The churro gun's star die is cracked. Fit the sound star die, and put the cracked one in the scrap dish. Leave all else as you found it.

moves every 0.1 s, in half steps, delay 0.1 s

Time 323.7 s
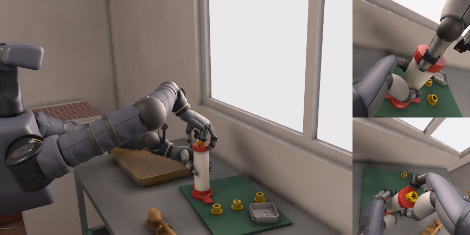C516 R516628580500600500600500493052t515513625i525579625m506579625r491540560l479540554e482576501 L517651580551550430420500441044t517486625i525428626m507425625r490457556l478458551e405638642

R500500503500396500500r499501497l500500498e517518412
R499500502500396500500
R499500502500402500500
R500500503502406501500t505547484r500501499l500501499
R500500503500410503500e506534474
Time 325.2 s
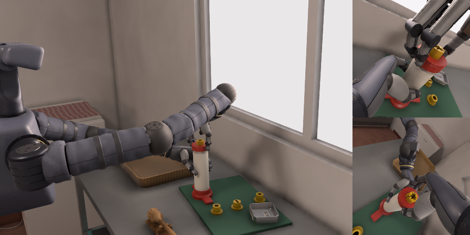C516 R516628580500600500428500569051t515513625i525579625m506579625r490542556l478542551e483594511 L517651580551550430419500441044t516486625i525429625m507425625r490457556l478458551e405638642

hold
hold
R500500500500500500500
hold
Lt502453483m499521495
hold
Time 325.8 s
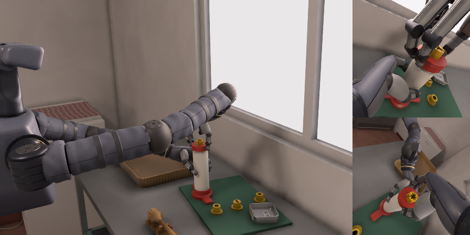C516 R516627580500600500427499568051t515513625i525579625m506579625r490542556l478542551e483594512 L517651580551550430419500441044t516486625i525429625m507425625r490457556l478458551e405638642

Rt505539490i497479496m499481495r500501500
R500500500498502499500t502516498i499492499m500493498
R503500500498506499500t500499500i500501500m500501500r500499500
R504500498500510500500t500498500i501502500m501502500r500499500
R503500497500514500500t501498500i500503500m500503500
R501500498498538499500t501498500i500504500m500504500
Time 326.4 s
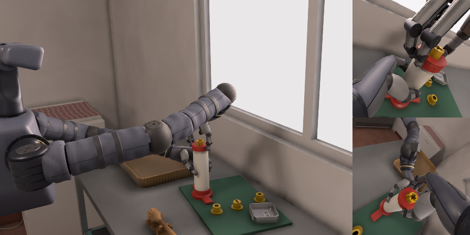C516 R516627580499600500430499572057t514509625i525581626m506581625r490542556l478542551e484595509 L517651580551550430420500441044t516486624i525428625m507425626r490457556l478458551e405638642

R503500500498564499500t501492499i499508500m500509500r500498502l500499501
R503500500500584500500t500495500i499505500m500506500r500499506l501498505e516500398
R503500500501594498500t500499500i499502500m500501500r500499505l500498504
R502500501501594498500l501498504
R502500501501592498500t500503500r500500502l501498503
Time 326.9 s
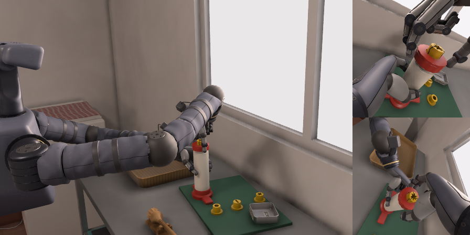C516 R516627580500600499492501600069t515504624i524587626m506588625r490540561l478540555e487594486 L517651580551550430420500441044t516486624i525428625m507425626r490457556l478458551e405637642

R502500501502590501500r500500502
R500500500502590501500r500500502l500500502
R500500500500592500500r500500502e492456506
R500500503500594500500r500500502
R503500503500596500500r500500502l500501501e491462550
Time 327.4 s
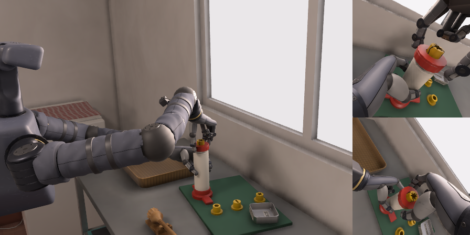C516 R516627580500600499570500571066t515506624i524587626m506587625r491540564l479538558e486584484 L517651580551550430420500441044t516486624i525428625m507425626r490457556l478458551e405637642

R503500503500598500500
R502500501500598500500e486472575
R500500500500598500500
R500500500500598500500
R500502500499598502500e475500597
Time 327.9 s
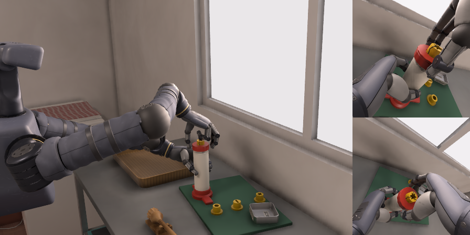C516 R516627580500600501599500488066t515506624i524587626m506587625r491540566l479539559e482578504 L517651580551550430420500441044t516486624i525428625m507425626r490457556l478458551e405637642

R500502500499598502500
R500502500499598502500e464508595 Lt504454483i496523492m499522493
R499502502499584502500e460504587
R499500502497566500500
R498500499498542499500
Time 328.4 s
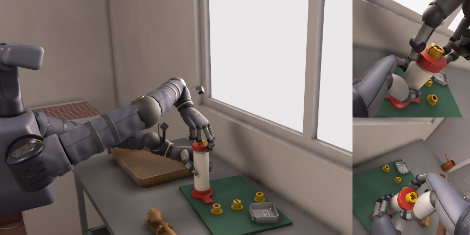C516 R516627580500600500561500421066t515506624i524587626m506587625r491540566l479539559e475579524 L517651580551550430420500441044t516486624i525428625m508425625r490457556l478458551e405637642

R500502500500518500500
hold
hold
R500500500500498500500t500501500m500499500
R502502501500496500500t500505500i500496500m500495500
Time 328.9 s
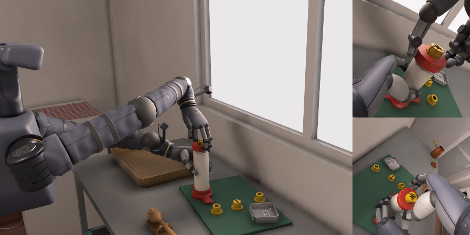C516 R516627580500600500544500410066t515506624i524587626m506587625r491540566l479539559e472581529 L517651580551550430419500441044t516486624i524428625m508425625r490457556l478458551e405637642

R502502501500496500500
R502502501500496500500t500505500i500496500m500495500
R502500501500496500500t500499500i500496500m500495500
R503500500500494500500t500499500i500495500m500495500
R501500498500492500500i500495500m500500499
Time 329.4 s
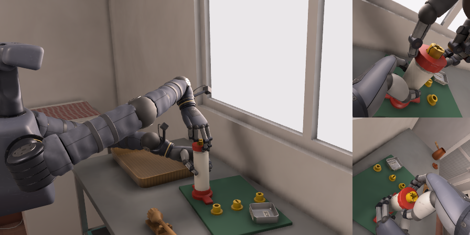C516 R516627580500600500548500412057t515509624i524581626m506580626r491540566l479539559e473581528 L517651580551550430419500441044t516486624i524428625m508425625r490457556l478458551e405637642

R500500500500484500500i500495500m500501500
R500500503500472500500t500505500i500499500m500497500
R500500503500446500500t500513499i499495499m500493499r500500498l500500498
R500500503500420500500t500520498i499491499m500490498r500500497l501500497
R502500501499406502500t500521497i499489498m500489497
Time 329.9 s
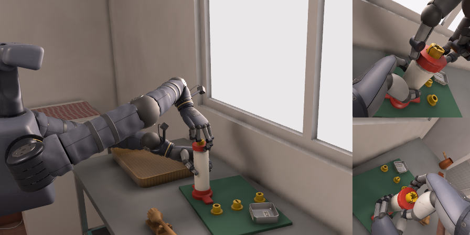C516 R516627580500600500568500427055t516510624i524580626m506579626r491540565l479539559e476578521 L517651580551550430420500441044t516486624i524428625m508425625r490457556l478458551e405637642

R500500500500400503500t500521497i499488498m500488497r500500497l501501497
R500500500502396501500r500500497
R499500502500394500500l500500498
R499500502500396500500r499500497l500500498
R499500502502398501500e513526422
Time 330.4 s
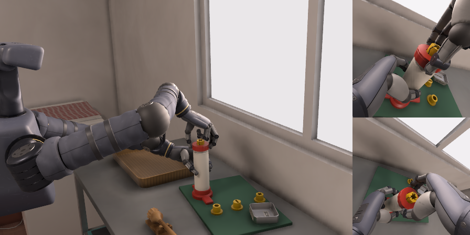C516 R516627580500600499597500523053t516511624i524579625m506579625r491540560l479540554e484580492 L517651580551550430420500441044t516486624i524428625m508425625r490457556l478458551e405637642

R499500502500402503500r500501497l500501498
R499502502500406503500
R499500502500410503500
R499500502500412503500r499501499l500501499
R500502500500412503500e505534512 Li497522493
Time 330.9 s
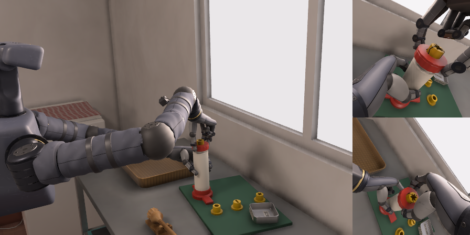C516 R516627580501600499550500586053t515511624i524579625m506579625r491541557l479541552e486587482 L517651580551550430419500441044t516486624i524429625m508426625r490457556l478458551e405637642

R500502500500410503500
R499500502499408502500r500502499e502522559
R499500502499404502500
R497500500500404500500
R497500500500418500500
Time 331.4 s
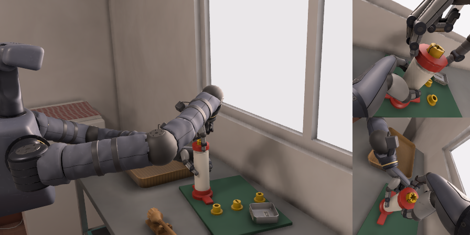C516 R516627580500600500459500591053t515511624i524579625m506579625r490543556l478542551e486595499 L517651580551550430420500441044t517486624i525428625m508426625r490457556l478458551e405638642

R498500499500438500500
R498500499500464500500
hold
hold
hold
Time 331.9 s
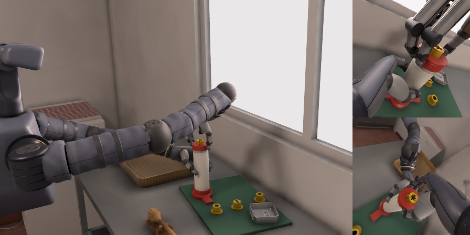C516 R516627581500600501427500569053t514511624i524578625m506578625r490543556l478542551e483594512 L517651580551550430420500441044t516486624i525428625m508426625r490457556l478458551e405638642

R501500498497502500500t501517498i500491499m500491498
R501498498497504500500t500507500i500497500m500496500
R500498497500508500500t500499500i500501500m500501500
R500498497501514498500t500498500i499502500m500502500e512500468
R501500498500540500500t501497500i500503500m500503500
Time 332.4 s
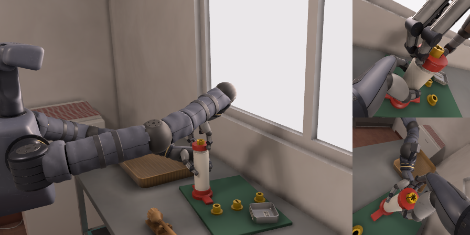C516 R516627580500600500430500571055t513509624i524579625m506580626r490543556l478542551e483594510 L517651580551550430419500441044t516486624i525428625m508426625r490457556l478458551e405638642

R503500500500568500500t501496500i500504500m500503500
R503500500500586500500t501497500i500506500m500505500r500500503l500500502e514496397
R500500500501592498500t501499500r500499504l500499503
R499500502503592500500t501501500r500496505
R500500503503590500500r500498505l501498505
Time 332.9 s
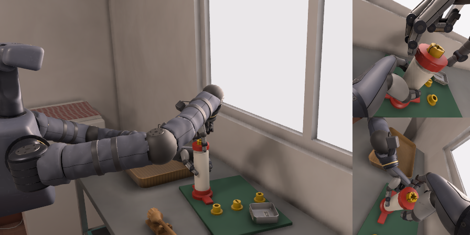C516 R516627580500600499493501600066t515506624i524587625m506586626r490542559l478541554e487592485 L517651580551550430419500441044t516486624i525428625m508425625r490457556l478458551e405638642

R502500501500588500500r500500504l500499503e492456467
R500500500500588500500r500501503l500500503
R499500502502590501500r500500502l500500502
R500500503502592501500r500500502e490456528
R502500501500594500500
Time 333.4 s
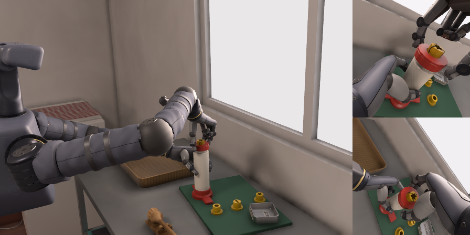C516 R516627580500600500570501572065t515507624i524587625m506586626r490541565l478540558e485580484 L517651580551550430419500441044t517486624i525428625m508425625r490457556l478458551e405637642

R502500501500596500500r500500501
R502500501500596500500l501499501e485472576
R502500501500598500500
R500500500498598499500e478488591
R499502502499598502500
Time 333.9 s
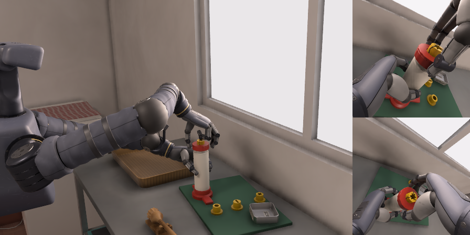C516 R517627580500600501600500499065t515507624i524587625m506586626r490541566l479539560e482574499 L517651580551550430419500441044t516486624i525428625m508425625r490457556l478458551e405637642

R499500502499598502500
R497502500499596502500e468520596
R497502500499586502500
R499500502500568500500
R500500500500544500500
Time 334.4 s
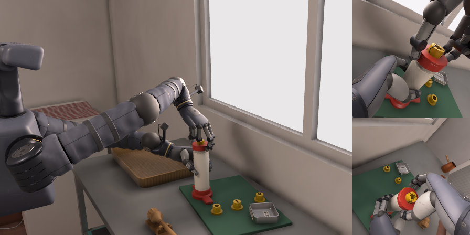C516 R516627580500600500562500422065t515507624i524587625m506586626r490541566l479539560e474577524 L517651580551550430419500441044t517486624i525428625m508425625r490457556l478458551e405638642

R498502499500520500500
hold
hold
R502500501
hold
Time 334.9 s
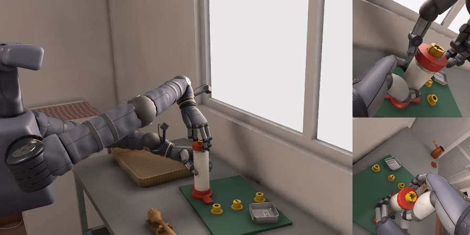C516 R516627580500600500545500411065t515507624i524587625m506586626r490541566l479539560e472580529 L517651580551550430419500441044t517486624i525428625m508425625r490457556l478458551e405637642

hold
R502502501499498502500t500506500i500495500m500495500
R502502501499496502500
R500502500500496500500t500506500i500495500m500495500
R501500498500496500500t500499500i500495500m500495500
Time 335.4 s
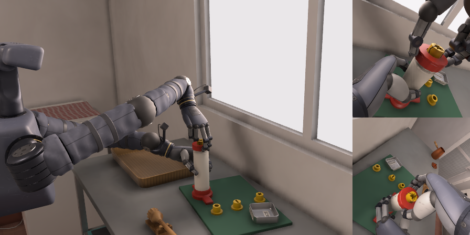C516 R516627580500600500546500411057t515510624i524583625m506582626r490541566l479539560e472581530 L517651580551550430419500441044t517486624i525428625m508425625r490457556l478458551e405637642

R501500498500494500500t500499500i500495500m500495500
R500500500500492500500t499504500i500499500m500499499
R500500500500484500500t500514500i500497500m500497499r500500498l500501498
R500500503500472500500t500521498i499493499m500493498r500500497l500500497
R502500501500446500500t500522497i499491499m500491498r500500497l501500497
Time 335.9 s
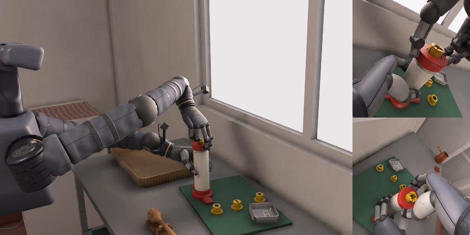C516 R516627580500600500556500417054t516511625i524581625m506580625r490541565l479539558e473579527 L517651580551550430420500441044t517486624i525428625m508426625r490457556l478458551e405638642

R503500500500420500500t500522497i499489499m500489498r500500497l501501497
R503500500500406500500r500500497l501501498
R503500500502398501500r500500497l500500498
R502500501502396501500r500500497l500500498
R502500501500396500500
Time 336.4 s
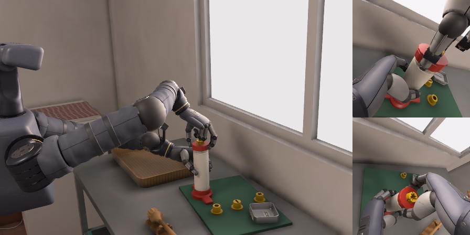C516 R516627580500600500600500493053t515512625i524580625m506580625r490540560l479540554e482576501 L517651580551550430420500441044t517486624i525428625m508426625r490457556l478458551e405638642

R500500503500396500500r500501497l500501498
R500500503500396500500
R499502502502400501500
R499500502502406501500r499501499l500501499e508532457
R499500502500410500500
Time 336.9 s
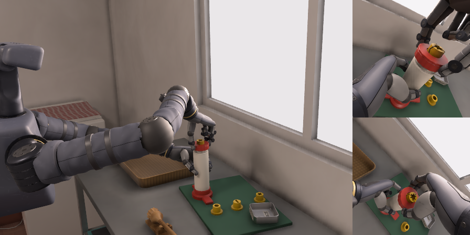C516 R516627580500600500564500577053t515512625i524580626m506580625r490541557l479541552e486584483 L517651580551550430420500441044t516486624i525429625m508426625r490457556l478458551e405638642

R499502502500412500500
R500502500500412500500t502521497r500501499 Lt503453482i496521493m498521493
R500502500500410500500e506524536
R499500502500408500500
R499500502500404500500
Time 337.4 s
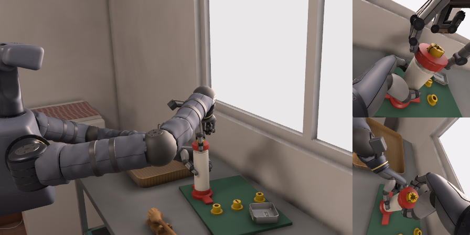C516 R516627580500600500486500599053t515512625i524580626m506580625r490543556l478542551e487593488 L517651580551550430420500441044t516486624i524428625m507425625r490457556l478458551e405638642

R497500500500402500500
R497500500500416500500
R499500502498438499500
R500500500498466499500
R500500500498488499500
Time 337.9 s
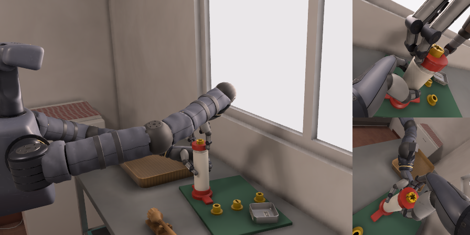C516 R516627581500600500429500570053t515512625i524580626m505579625r490543556l478542551e484594509 L517651580552550430419500441044t516486624i523428625m507426625r490457556l478458551e405638642

hold
hold
R501500498498502499500t502518498i499492499m501492498
R501500498498506499500t501507500i500497500m500497500
R501500498500508500500t500499500i500501500m500501500
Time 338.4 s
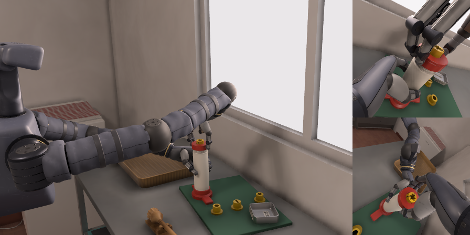C516 R516627580500600500428500570054t515511625i523580626m506580626r490543556l478542551e483593512 L517651580551550430419500441044t516486624i523428625m507426625r490457556l478458551e405638642

R501500498500516500500t500498500i500502500m500502500
R503500500498542499500t501498500i500503500m500503500e517500433
R503500500498568499500t501497500i500504500m500504500
R503500497500586497500t501496500i500505500m500505500r500499504l500499503
R504500498501594498500t501498500
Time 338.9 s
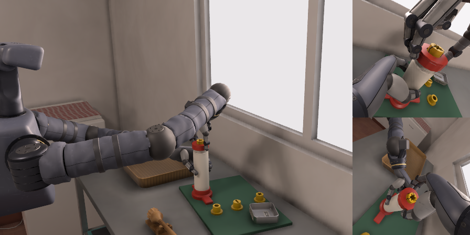C516 R516627580500600499467501594063t515507625i524585626m506585626r490542557l478541552e487594494 L517651580551550430419500441044t516486624i523428625m507426625r490457556l478458551e405638642

R502498501501594498500r500497504l501497504e499470423
R502500501501590498500t500501500m501501500r500499505l501499504
R502500501502588501500l501499504
R500500500502588501500r500501503
R502500501500588500500r500500502l500500502
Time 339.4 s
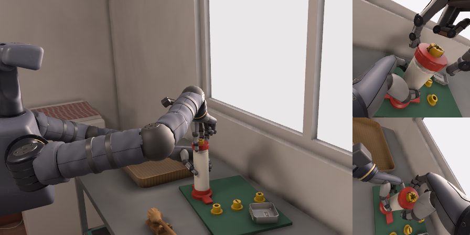C516 R516627580500600499542501591065t515506625i524587626m506587626r490540564l479539558e486587482 L517651580551550430419500441044t516486624i523428625m507425625r490457556l478458551e405637642

R500500503500590500500e488452529
R502500501500594500500r500500501
R502500501500596500500r500500501
R502502501500598500500e484470578
R502500501500598500500
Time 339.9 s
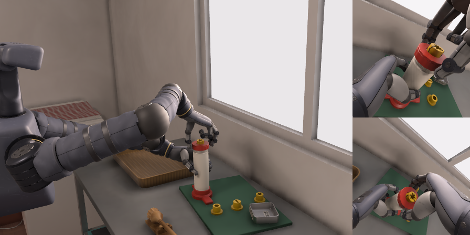C516 R516627580500600500599500517065t515506625i524587626m507587626r490540566l479539559e482574495 L517651580551550430420500441044t516486624i523428625m507425625r490457556l478458551e405638642

R500500500500598500500
R500502500499598502500
R500502500499596502500e473510597
R499502502499596502500
R499502502499588502500 Lt503454483i498521494
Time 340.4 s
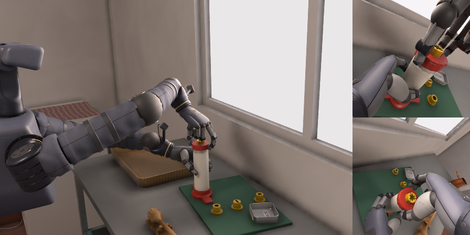C516 R516626580500600500573500432065t515506625i524587626m507587626r490540566l479539559e476576519 L517651580551550430419500441044t516486624i523428625m507425625r490457556l478458551e405637642

R499502502499570502500
R498502499500544500500
R498502499500518500500
hold
hold
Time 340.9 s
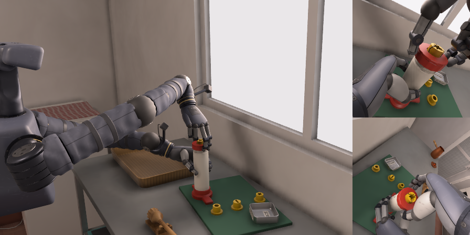C516 R516626580500600500545500410065t515506625i524587626m507587626r490540566l479539559e472580530 L517651580551550430420500441044t516486624i524428625m507425625r490457556l478458551e405638642

hold
R502502501500498500500t500504500i500496500m500495500
R502502501500496500500
R502502501500496500500t500504500i500496500m500495500
R502500501500496500500t500499500i500495500m500495500
R500500500500494500500m500494500
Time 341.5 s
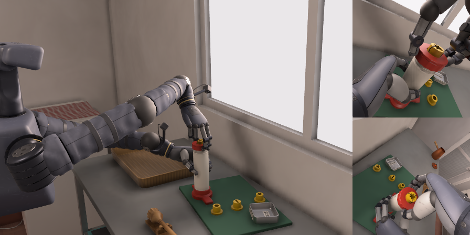C516 R516627580500600500547500412058t515509625i524582626m506581626r490540566l479539559e472580529 L517651580551550430420500441044t516486624i524428625m507425625r490457556l478458551e405638642

R500500500500492500500i500495500m500499500
R502500501500484500500t500505500i500498500m500498499
R500500503500472500500t500513499i500495499m500494498r500500497l500500498
R500500503500446500500t501521498i499491499m500491498l501500497
R502500501500420500500i499490499m500490498r500500497
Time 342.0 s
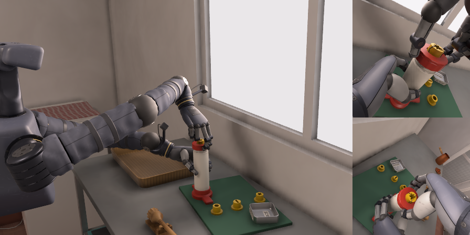C516 R516627580500600500558500419055t515510625i524580626m506579625r490540565l478539559e474579525 L517651580551550430420500441044t516486624i524428625m507425625r490457556l478458551e405637642

R503500500500406500500t501521497i499487498m500487497r500500497l501501497
R502500501502400501500r500500497
R500500503500396503500i499488498r500500497l500500498
R499500502500394500500m500488497r500500497l500500498
R499500502500396500500
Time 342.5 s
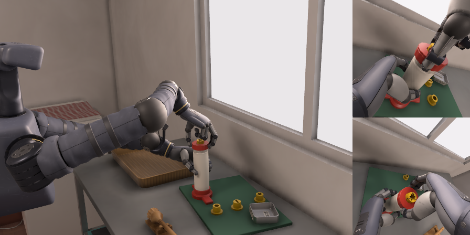C516 R516627580500600500600500493053t516511624i524579625m506579625r490540560l479540554e482576501 L517651580552550430420500441044t516486624i524428625m507425625r490457556l478458551e405637642

R499500502500396500500r500501497l500501498
R499500502500398503500e511532438
R499500502500404503500
R499500502502408501500r499501499l500501499
R499500502500410503500
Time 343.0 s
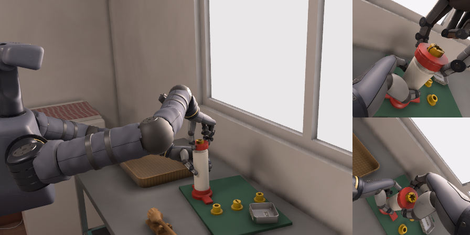C516 R516626580501600499563500578053t516511624i524579625m506579625r490541557l478541552e486584483 L517651580551550430420500441044t516486624i524428625m507425625r490457556l478458551e405637642

R499502502500412503500e506532518
R499502502500410503500r500502499
R497500500499408502500
R497500500499404502500e495514580
R498500499499404502500
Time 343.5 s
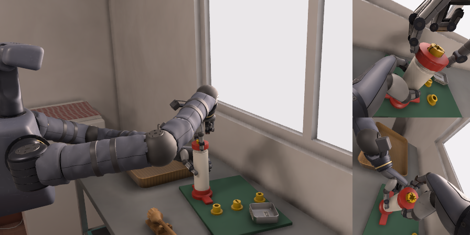C516 R516626581500600500474500597053t515511624i524579625m506579625r490543556l478542551e487594494 L517651580551550430419500441044t516486624i524428625m507425625r490457556l478458551e405637642

R498500499500420500500
R498500499500440500500
R498500499498468499500
R498500499498490499500
hold
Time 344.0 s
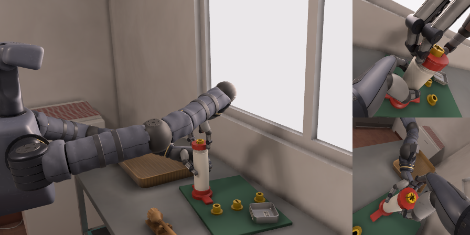C516 R515626581500600500428500569053t514510624i524578625m506578625r490543556l478542551e483593512 L517651580551550430419500441044t516486624i524428625m507425625r490457556l478458551e405637642

hold
R503500500t502517498i499492499m500492498
R503498500500506500500t501506500i500497500m500497500
R501498498500510500500t500499500i500501500m500501500
R501498498498516499500t500498500i500502500m500502500
